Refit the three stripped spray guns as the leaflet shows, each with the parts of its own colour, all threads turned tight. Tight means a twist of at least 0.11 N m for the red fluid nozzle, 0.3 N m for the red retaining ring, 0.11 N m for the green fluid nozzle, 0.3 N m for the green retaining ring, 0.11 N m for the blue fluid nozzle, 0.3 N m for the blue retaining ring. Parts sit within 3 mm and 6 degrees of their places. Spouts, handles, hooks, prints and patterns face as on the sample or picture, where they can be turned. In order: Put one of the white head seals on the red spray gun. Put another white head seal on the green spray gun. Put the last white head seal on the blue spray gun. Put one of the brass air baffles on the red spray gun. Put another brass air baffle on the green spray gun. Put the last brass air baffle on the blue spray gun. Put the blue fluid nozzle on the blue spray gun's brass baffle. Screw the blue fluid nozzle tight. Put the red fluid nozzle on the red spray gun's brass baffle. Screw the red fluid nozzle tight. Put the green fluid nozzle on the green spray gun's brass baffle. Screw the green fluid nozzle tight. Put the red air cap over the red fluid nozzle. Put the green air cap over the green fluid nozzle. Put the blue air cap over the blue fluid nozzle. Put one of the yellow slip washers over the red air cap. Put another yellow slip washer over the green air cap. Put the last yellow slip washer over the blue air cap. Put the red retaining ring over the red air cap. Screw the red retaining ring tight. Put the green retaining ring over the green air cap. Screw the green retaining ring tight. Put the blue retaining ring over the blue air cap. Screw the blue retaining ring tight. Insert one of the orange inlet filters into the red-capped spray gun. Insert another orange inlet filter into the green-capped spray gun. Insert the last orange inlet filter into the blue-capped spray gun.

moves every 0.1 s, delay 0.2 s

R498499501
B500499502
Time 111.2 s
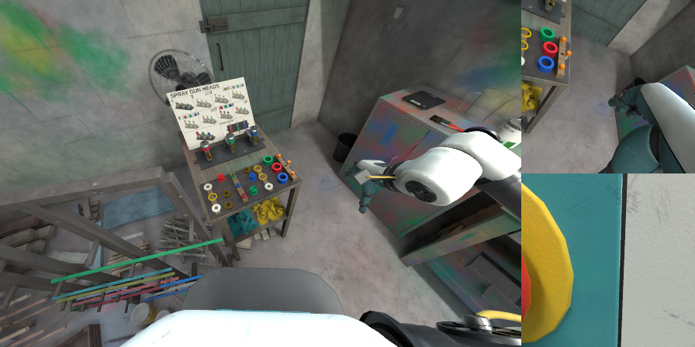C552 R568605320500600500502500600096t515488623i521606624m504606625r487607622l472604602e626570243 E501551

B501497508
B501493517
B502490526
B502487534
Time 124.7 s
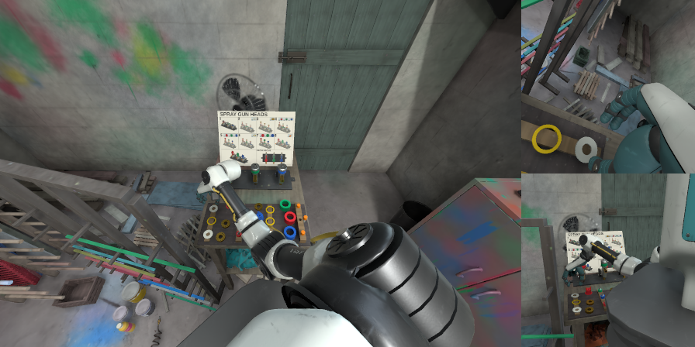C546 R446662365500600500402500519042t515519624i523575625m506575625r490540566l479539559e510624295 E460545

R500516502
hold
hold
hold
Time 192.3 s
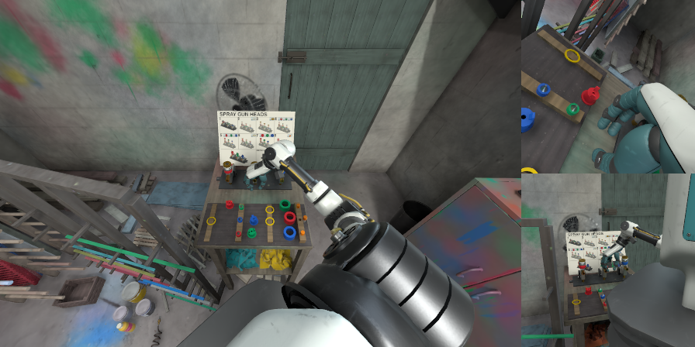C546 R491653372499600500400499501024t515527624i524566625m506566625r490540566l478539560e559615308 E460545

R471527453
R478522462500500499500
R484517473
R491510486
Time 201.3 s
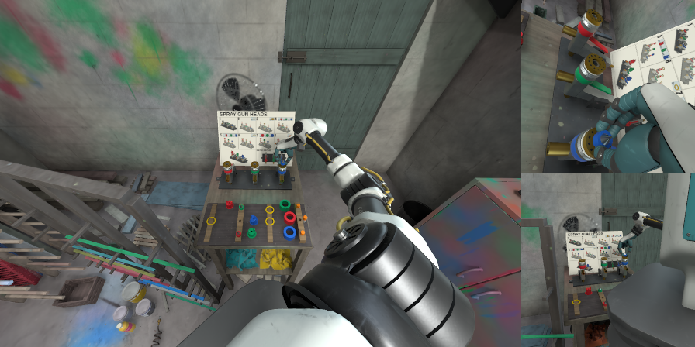C546 R527640407500600500416500554014t514533624i524561625m506562626r490543556l478542550e574594319 E460545

Rt504515495i498492497
hold
hold
Rt501508498i499496499m500495498
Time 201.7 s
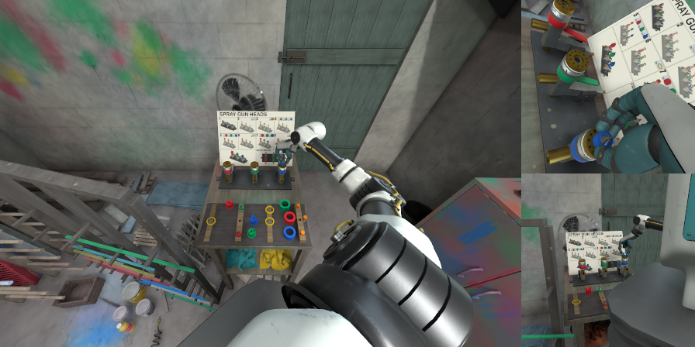C546 R527640407499600500424499565014t514532624i524561625m506562626r490543556l478542550e575594318 E460545

Rt499500500i501500500m500501500
Rt500498500i500502500m500502500
Rt500496500i500504500m500504500
Rt501490500i500510500m500510500r500499502l500499501
Rt501486500i500514500m500516499r500497503l501498505
Rt501490500i500510500m500510499r500498506l500499504
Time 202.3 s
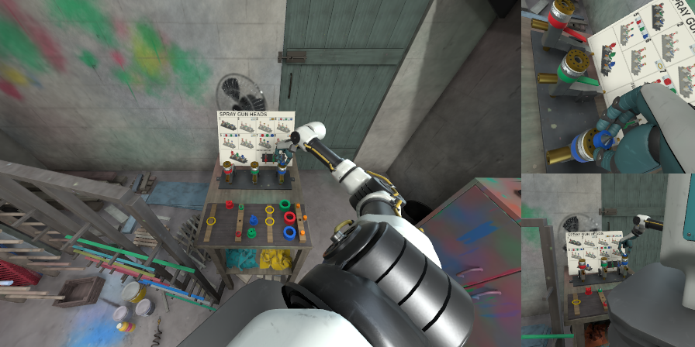C546 R527640407499600500424500565021t514529625i524565625m506566626r490543556l478542551e575594318 E460545

Rm500503500r500499504l501498504
Rl501499504
Rr500500502l501499504
Rr500500502
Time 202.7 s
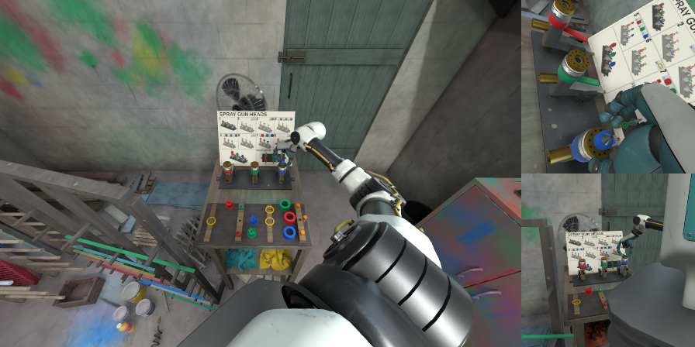C546 R527640407499600500424500565045t515517625i524576626m506577626r490540561l478539556e575594318 E460545

Rr500500502
Rr500500502
Rr500500502
Rr500500502
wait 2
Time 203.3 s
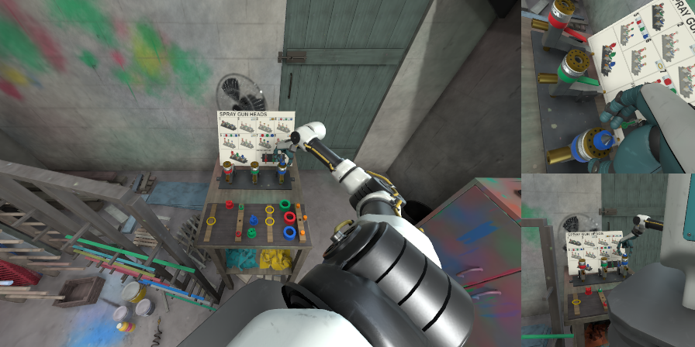C546 R527640407499600500424500565045t515517625i524577625m506577626r490540566l479539559e575594318 E460545

hold
hold
R500499499
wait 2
R499498499
R498498500
R491498504500498499500
R484498508500497499500
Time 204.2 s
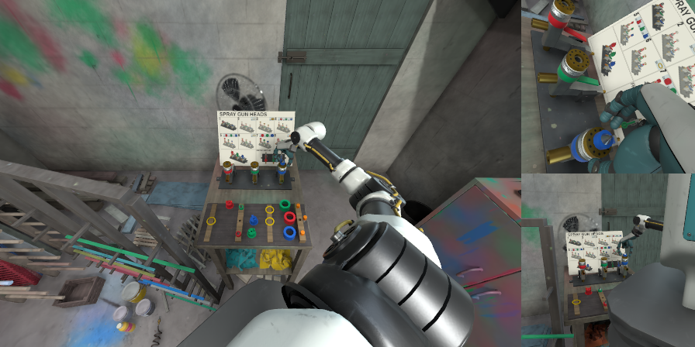C546 R527640407499600500424500565045t515517625i524577626m506577626r490540566l479539559e575595318 E460545

R482498507500496500500
R485499503500496500500
R488498500501496500500
R489498501501496500500t501508500
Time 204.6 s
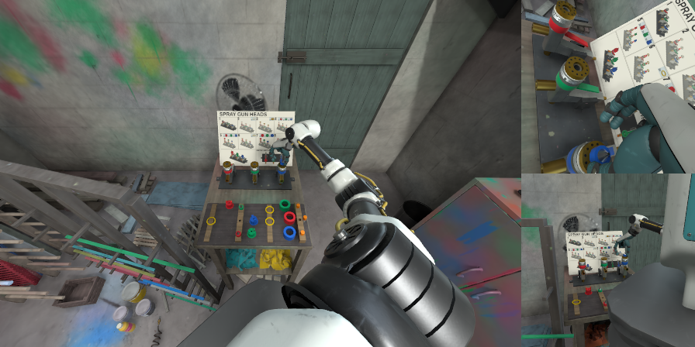C546 R522640410500600499421500561051t514510625i524577625m506577626r490540566l479539559e566598321 E460545

R491499503501496500500t501511499
R492499506500496500500t500513499
R496499508500496500500t497514499
R498498509501495501500t494514499
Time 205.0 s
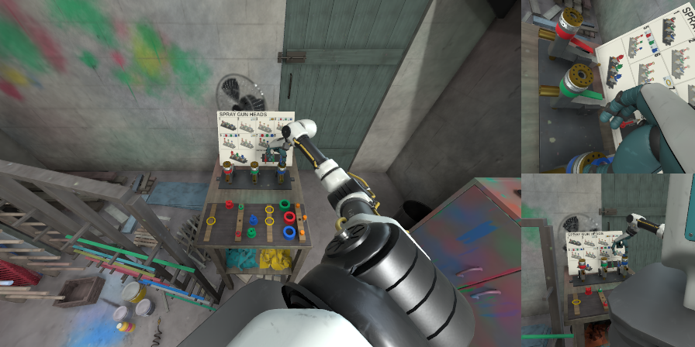C546 R518640411500600499418500557051t520511625i524577625m506577626r490540566l479539559e561600323 E460545

R503498508501495500500t492509499
R506499506501495500500t490505499
R508499503500496500500t493499500
R508498499500496500500t495496500
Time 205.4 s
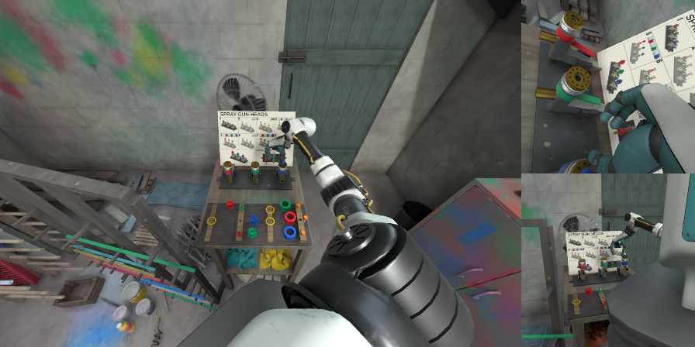C546 R519640413500600500414500552035t515526623i524577625m506577626r490540566l479539559e558598325 E460545

R508497496500496500500t498493501
R507498493500496500500t500491501
R505499491500496500500t502490501
R503499489500496500500t504488501
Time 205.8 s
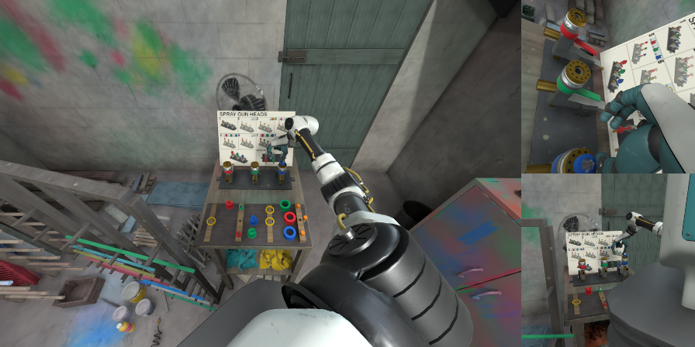C546 R521640413499600500412500547036t510526623i524577626m506577626r490540566l479539559e559597325 E460545

R502499488500496500500t506488502
R499499487500496500500t509490502
R495498488500496500500t511495501
R492498491500496500500t508500500
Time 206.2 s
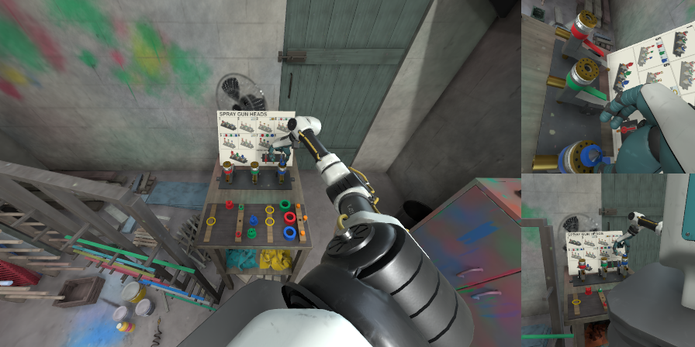C546 R522640410500600500409500542050t511512624i524577626m506577626r490540566l479539559e562596324 E460545

R491498494500496500500t505503500
R491498497500496500500t502505500
R492498500500496500500t500506500
R493499502500496500500t498507500
